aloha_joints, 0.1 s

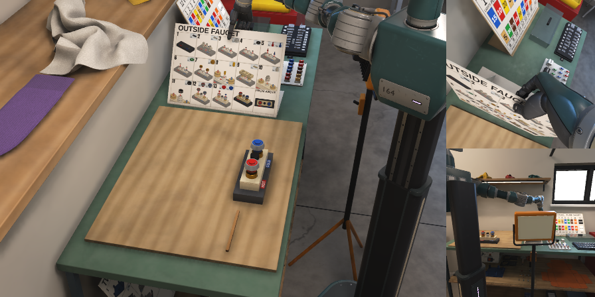R joints 109 138 -88 51 -113 79 -111, -145 -783 238, 53 5 -85, -75 -44 -49, 5, tips 15 32 125, 24 50 126, 6 53 125, -10 40 62, -21 39 59. Torso joints 904. Base. Camera 1252 491 1152, -58 -55 -60, -68 73 0
[1.908, 2.409, -1.527, 0.892, -1.975, 1.386, -1.938, 0.05, 0.015, 0.032, 0.125, 0.024, 0.050, 0.126, 0.006, 0.053, 0.125, -0.010, 0.040, 0.062, -0.021, 0.039, 0.059, 0.904, 0.000, 0.000, 0.000]

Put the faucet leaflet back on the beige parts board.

[1.915, 2.423, -1.534, 0.933, -1.978, 1.386, -1.906, 0.00, 0.017, 0.051, 0.119, 0.022, 0.043, 0.122, 0.005, 0.048, 0.122, -0.010, 0.041, 0.062, -0.021, 0.039, 0.057, 0.904, 0.000, 0.000, 0.000]
